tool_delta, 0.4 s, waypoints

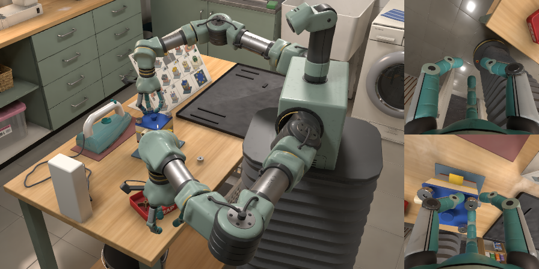R -205 904 1476, 0 100 0, 66 0 76, 32, tips 0 -24 147, 21 12 146, -20 12 146. L -98 835 810, 0 100 0, -49 0 87, 37, tips 0 27 146, 23 -13 146, -23 -13 146. Base. Camera 1060, 0 57 82, 100 0 0

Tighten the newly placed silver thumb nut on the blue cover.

R500500500500501368501t500500501i500500500m501500500 L500500500500500500500t500499500i500500500m500501500 B500500500
